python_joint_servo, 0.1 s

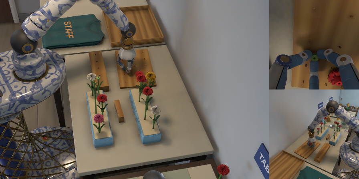R joints 3 47 -11 100 14 34 23, 529 -92 29, 0 0 -100, 70 -71 0, 12, tips 0 -14 147, 13 7 147, -12 7 148. Torso joints 566. Base. Camera -184 -1195 1225, 40 57 -72, 84 -54 4
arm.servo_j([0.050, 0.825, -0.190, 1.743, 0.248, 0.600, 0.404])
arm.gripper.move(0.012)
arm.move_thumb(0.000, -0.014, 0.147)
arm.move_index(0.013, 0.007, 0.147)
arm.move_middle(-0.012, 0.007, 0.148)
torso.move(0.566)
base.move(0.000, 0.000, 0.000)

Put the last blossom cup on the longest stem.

arm.gripper.move(0.000)
arm.move_thumb(0.000, -0.010, 0.144)
arm.move_index(0.007, 0.004, 0.143)
arm.move_middle(-0.006, 0.004, 0.144)
